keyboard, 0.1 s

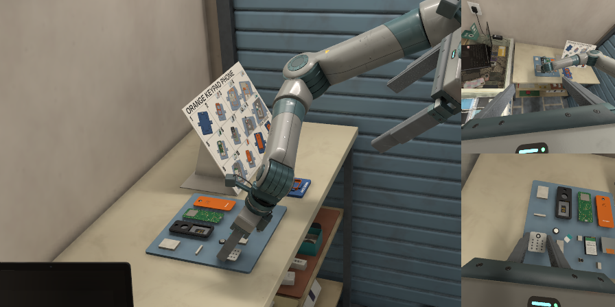R -80 877 1194, -49 85 21, 38 0 92, 45. L 225 397 877, -56 66 50, 36 -35 86, 128. Base. Camera 1757, -4 46 89, 100 8 0

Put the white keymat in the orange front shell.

R> r3 x5
